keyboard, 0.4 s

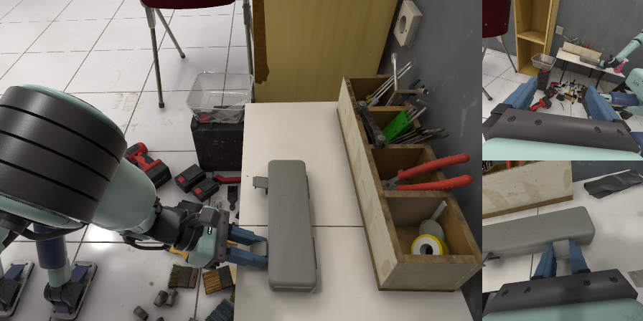R 0 562 277, 86 51 -5, -6 0 -100, 27. L -708 386 727, 98 20 -3, -1 -9 -100, 94. Camera 933, -4 74 67, 100 6 0

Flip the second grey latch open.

R> a1 r4 i1 j16 x27
